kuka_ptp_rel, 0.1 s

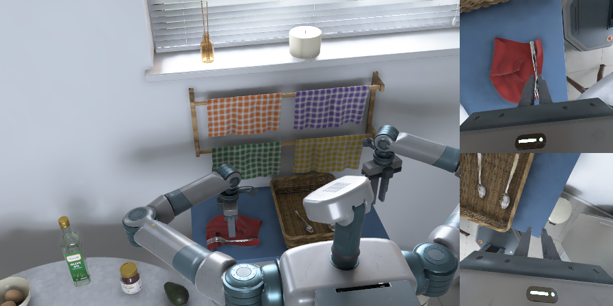R joints 94 52 -85 109 95 -97 43, 568 -291 152, -1 0 -100, 25 -97 0, 26. L joints 81 45 -82 108 84 -93 -30, 582 232 51, 0 0 -100, -100 5 0, 10. Torso joints 610. Base. Camera -752 311 1364, 81 -5 -58, -10 -99 -5

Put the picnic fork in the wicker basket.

L: PTP_REL {A1 -0.39, A2 0.11, A3 -0.12, A4 -0.15, A5 -0.38, A6 0.33, A7 -0.25}
L: GRIP(16.0)
